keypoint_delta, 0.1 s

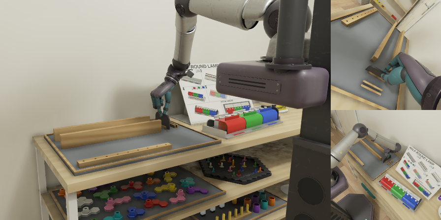R -11 297 1264, 3 100 2, -84 3 -54, 0, tips 15 38 124, 16 53 126, 6 44 65, -10 41 58, -21 40 52. Base. Camera 369, 0 22 98, 100 -1 0

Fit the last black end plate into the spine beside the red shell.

R515468495500499500500499499t501512496i502488495m500500498r500501499l500501500 B500500500
